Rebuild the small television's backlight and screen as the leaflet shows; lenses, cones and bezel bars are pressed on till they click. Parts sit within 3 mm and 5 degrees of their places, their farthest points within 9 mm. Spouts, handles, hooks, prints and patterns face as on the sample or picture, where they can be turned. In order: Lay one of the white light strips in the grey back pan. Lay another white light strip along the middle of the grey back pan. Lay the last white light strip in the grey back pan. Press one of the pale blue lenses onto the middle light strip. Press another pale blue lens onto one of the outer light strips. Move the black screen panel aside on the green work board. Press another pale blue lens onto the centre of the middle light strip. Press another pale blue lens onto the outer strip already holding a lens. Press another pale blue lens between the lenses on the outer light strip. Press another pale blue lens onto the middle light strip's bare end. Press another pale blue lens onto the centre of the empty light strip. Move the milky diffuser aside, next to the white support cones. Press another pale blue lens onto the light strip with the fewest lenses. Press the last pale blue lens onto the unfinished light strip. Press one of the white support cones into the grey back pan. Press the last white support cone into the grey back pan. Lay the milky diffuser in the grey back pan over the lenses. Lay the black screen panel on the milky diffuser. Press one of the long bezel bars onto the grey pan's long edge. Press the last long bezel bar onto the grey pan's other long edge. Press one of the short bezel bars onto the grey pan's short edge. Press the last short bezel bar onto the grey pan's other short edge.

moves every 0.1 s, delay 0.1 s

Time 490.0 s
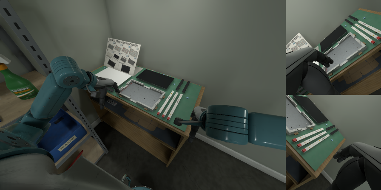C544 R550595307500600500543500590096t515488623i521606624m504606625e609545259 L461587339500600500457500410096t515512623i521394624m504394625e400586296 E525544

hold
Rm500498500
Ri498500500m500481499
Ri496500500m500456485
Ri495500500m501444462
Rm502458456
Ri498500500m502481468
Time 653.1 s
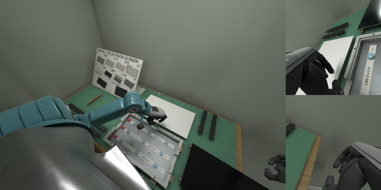C543 R619618278489597522579495561013t518528606i517567607m506544575e614563179 L520623334505600501411505456009t518471607i517436608m507456574e429601309 E545543

L515500547501467500500
L514500547500467501500
L514501546500467501500
L512501546501467501500
L511500547501468500500
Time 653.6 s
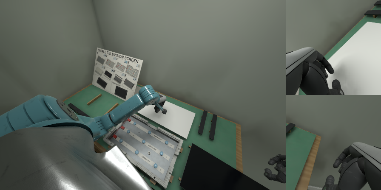C543 R619618278489597522579495561013t518528606i517567607m506544575e614563179 L527623359503600503452504412009t518471607i517436608m507456574e452606311 E545543

L509500548501468500500
L506500549501467501500
L504501547501467501500
L504503546501467501500
L503507546501468501500
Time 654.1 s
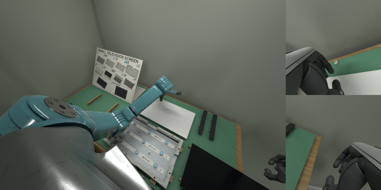C543 R619618278489597522579495561013t518528606i517567607m506544575e614563179 L530624384500600504510504401009t518471607i517436608m507456574e475600317 E545543

L503510545501470501500
L502511536501476501500
L501510524501484500500
L500506511501492500500
L500502504
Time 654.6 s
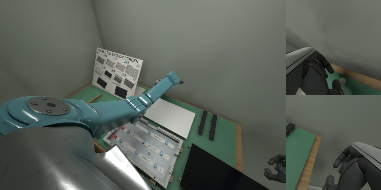C543 R619618278489597522579495561013t518528606i517567607m506544575e614563179 L530629400498600504546504411009t518471607i517436608m507456574e490586324 E545543

hold
hold
hold
L501510499
L501519498501500500500
L501520498
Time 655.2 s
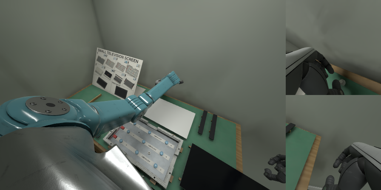C543 R619618278489597522579495561013t518528606i517567607m506544575e614563179 L531631400498600504546505411009t518471607i517436608m507456574e491587323 E545543

L501515500
L500508500
L500503500
hold
hold
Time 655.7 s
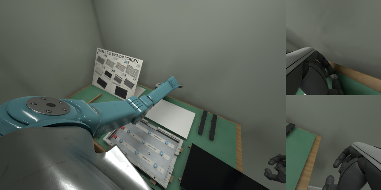C543 R619618278489597522579495561013t518528606i517567607m506544575e614563180 L531636400498600505546506411009t517470606i517436608m507456574e491587323 E545543

L500499500t500498500i500503500
L500498500t500495500i501505500
L500498500i501505500
L500498500i501505500
L500493500i500505500
L500486499t500503500i500501499
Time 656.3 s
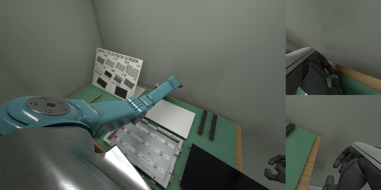C543 R619618278489597522579495561013t518528606i517567607m506544575e614563179 L531635399498600505546506411002t517466606i518442609m507456574e491587323 E545543

L498479494501504500500t500501499i500502498m500500499
L495475487500509500500t501499498m500500497
L490478476500517500500t501497499i501503499e468525492
L487483466500524501500m500500497e457530488
L484491457500529501500i501503499m500500497
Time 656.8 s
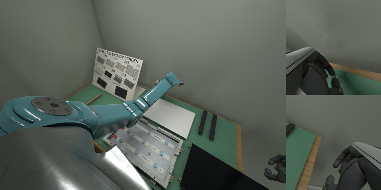C543 R619618278489597522579495561013t518528606i517567607m506544575e614563179 L528625392499600506529506405002t518467606i519443607m507456571e478597319 E545543

L482496452499532501500t499497499i500504499m500500497
L480500450499533500500t499496498i500505498m500500497
L478501451499533500500t500495498m500500497
L476501452499532501500t500494497i501506497m500500497
L475501452499533501500m500500497e437497486
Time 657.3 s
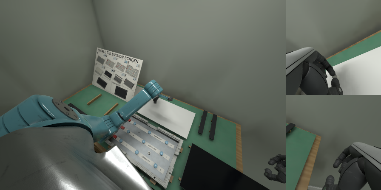C543 R619618278489597522579495561013t518528606i517567607m506544575e614563179 L518623367502600506472507404001t518466606i518443608m507456567e449607308 E545543

L475501452499533500500
L474501452499533500500m500499498
L475503452499533500500
L476505453499533500500
L476509454499532500500
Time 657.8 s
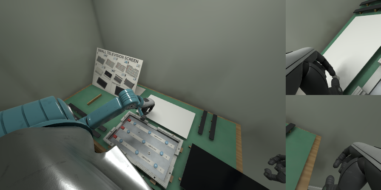C543 R619618278489597522579495561013t518528606i517567607m506544575e614563179 L505623341504600505423506437001t517466606i518443608m507455563e416598301 E545543

L477512456499531500500
L481512464499526500500
L486509475499519500500
L492506486499510500500t500496498m500500499
Lt501497499i501504498m499500500
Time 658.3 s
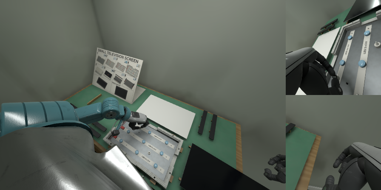C543 R619618278489597522579495561013t518528606i517567607m506544575e614563179 L495628323505600502403506477001t517466606i518443608m507455563e400583298 E545543

L500500499m500500502
L500500500500500501500t500497499
Lm500501503
hold
L500501500501500501500
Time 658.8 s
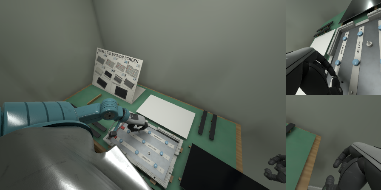C543 R619618278489597522579495561013t518528606i517567607m506544575e614563179 L495629322505600502402505478001t518466607i519444608m506456566e400583298 E545543

L501504500504500504500
L501508500507500506500
L501511501507499506500
L501512501506499505500
L500510500
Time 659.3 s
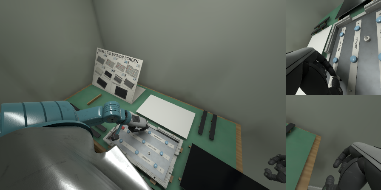C543 R619618278489597522579495561013t518528606i517567607m506544575e614563179 L495632323497599510402499478001t517467607i519444608m506456566e403588297 E545543

L500507500
hold
hold
L500509500t501496498
L500514500t501493497i501506497
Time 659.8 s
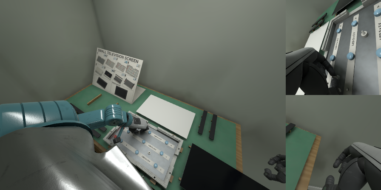C543 R619618278489597522579495561013t518528606i517567607m506544575e614563180 L495635323496599513402499478001t517467606i519444607m506456566e404589297 E545543

L500514500t502490495i502509495m500499499
L500512500t502487494i502512494m500499498
L500506500499500501500t502485493i502514493
L500500499m500500498
L500499500
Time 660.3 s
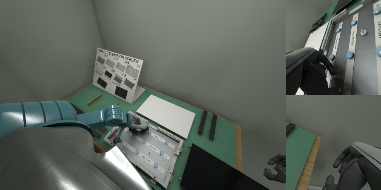C543 R619618278489597522579495561013t518528606i517567607m506544575e614563180 L495635323496599513402499478002t517466606i520443607m506455564e404588297 E545543

hold
L500500500
Lt502486492i502512492m500499499
Lt502490495i502509495
L500500500t501495498i500505498
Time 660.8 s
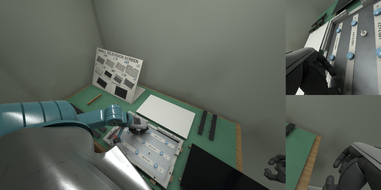C543 R619618278489597522579495561013t518528606i517567607m506544575e614563179 L495634323495599513402498478002t517466607i520444608m506455563e403588297 E545543

Lt499500500i499500500m500501501
L500499500t500501500i499499500
L500498500t500502500i500498500
L502492501t500503500i499497500
L504481502t500505500i498492500m500501505
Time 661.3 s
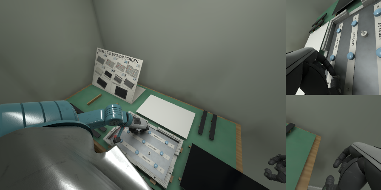C543 R619618278489597522579495561013t518528606i517567607m506544575e614563179 L495634323495599512402498478003t517468607i519443608m506456564e404588297 E545543

L515473508498502499500t501503500m500500506
L532470516496505497500m500500506e530507538
L545472523494506496500m500500506e543511543
L550475524493507495500e549510540
L544479521494507495500m500500502e544507531
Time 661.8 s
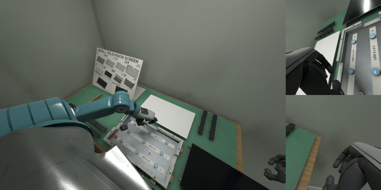C543 R619618278489597522579495561013t518528606i517567607m506544575e614563179 L510620330500600506401501485010t518471607i517435608m506456572e420592315 E545543

L533484516496505496500m500500502
L521490510497503497500
L509495505m500500501
hold
hold
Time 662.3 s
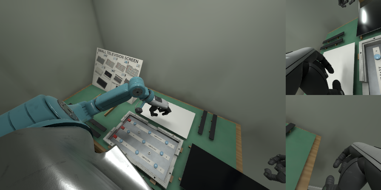C543 R619618278489597522579495561013t518528606i517567607m506544575e614563179 L523614335505600500401505491010t518471607i517435608m506457574e431592322 E545543

hold
B499497503
B495486512
L500500499 B490471524
B487458535
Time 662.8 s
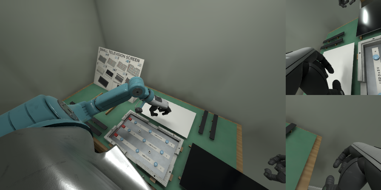C544 R619618278489597522579495561013t518528606i517567607m506544575e614563179 L523614335506600500401506491010t518471607i517435608m506457574e431592321 E545543

B485450541
B484448543
B485451540
B487460533
B491473523
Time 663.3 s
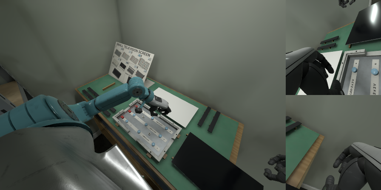C543 R619618278489597522579495561013t518528606i517567607m506544575e613563180 L522614336506600500401506491010t518471607i517435608m506457574e430593322 E545543

B496488511
hold
hold
hold
hold
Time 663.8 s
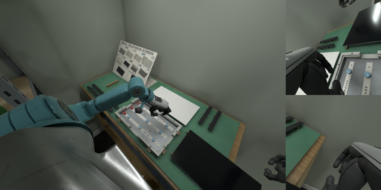C543 R619618278489597522579495561013t518528606i517567607m506544575e614563179 L523614335505600500401505491010t518471607i517435608m506457574e430593321 E545543

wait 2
Li500500501
Lt500504506i498494508
Lt500518515i497479516
Lt500531517i497466514
Lt501534510i500471507
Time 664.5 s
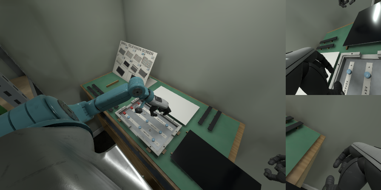C543 R619618278489597522579495561013t518528606i517567607m506544575e614563179 L523614335505600500401505491027t518481618i515421622m506457574e430593321 E545543

Lt498525502
Lt497512498i501492498
hold
Li500497499
hold
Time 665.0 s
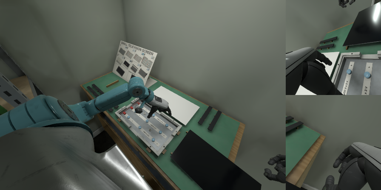C543 R619618278489597522579495561013t518528606i517567607m506544575e614563179 L523614335505600500401505491071t515512623i515395623m506457574e430593321 E545543

Rt500499502i499501503 Lt500501500
Rt501492510i498510512
Rt501478517i497525517
Rt501469515i499533512
Rt498469507i500527504
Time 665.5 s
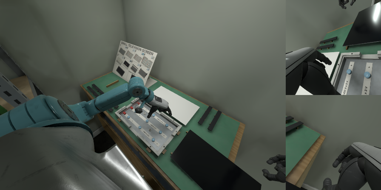C543 R619618278489597522579495561035t519514620i514585623m506544575e614563179 L523614335505600500401505491072t515513623i515394623m506457574e430593321 E545543

hold
Rt497491498i501505499
Rt498497499
hold
hold
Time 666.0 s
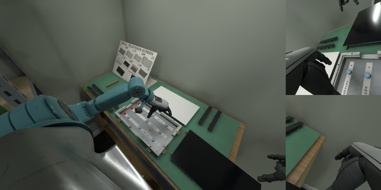C543 R619618278489597522579495561072t515488623i516606624m506544575e614563179 L523614335505600500401505491072t515512623i515394623m506457574e430593321 E545543

R493500511t500510502i500490502 L499501511499496500500t500495501i500512502
R486501524499499500500t500512502i499484502 L498502525499492500500t500490501i500517502
R478501539498499499500t500511501i499484501 L498503540498488499500t500489501i500517501
R472501549498499499500t500510500i500488500 L497504550497485499500t500487500i500513500
R468501554498499499500t500509500i500490500e490509561 L496505556497483499500t500488500i500512500
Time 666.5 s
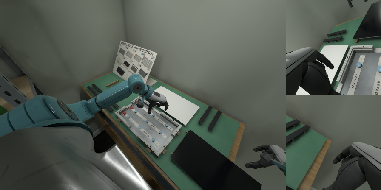C543 R609619295489597519578496563047t515503625i515586625m506544575e612568195 L521616353506600497404505472047t515498624i515415625m506457574e431592323 E545543

R467500555498499499500t500510500i500489500e486504562 L496505558497482499500t500487500i500513500
R467500555498499498500t500510500i500489500e480503561 L496505558497482499500t500487500i500512500
R468501554498499498500t500509500i500488500e475502560 L496505558497481500500t500488500i500512500
R468501554498499499500t500508500i500488500e470500558 L496505558498481500500t500490500i500512500
R468502555498498499500t500509500i500487500e464497556 L497506558498481500500t500491500i501512500
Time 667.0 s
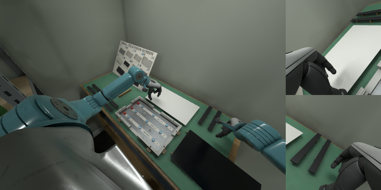C543 R593619321491598515577497564027t515515625i515571626m506544575e601569228 L519618381509599494417504444022t515482624i515432625m506457574e440590329 E545543

R468505553498498499500t500509500i501488500e457496553 L496508556498482499500t500491500i500505500
R470507550498499499500t500511500i500493500e454491549 L497510551498484499500t500490500i500505500
R476509539499499499500t500512500i500496500e460489539 L497511539499487500500t500489500i500503500
R485509527t500502499i500497499e469492526 L499509526499491500500t500499499i500504499
R493506513t500507498i501492498m500500498e483497512 L500505513500495500500t500494498i501510497m500500498
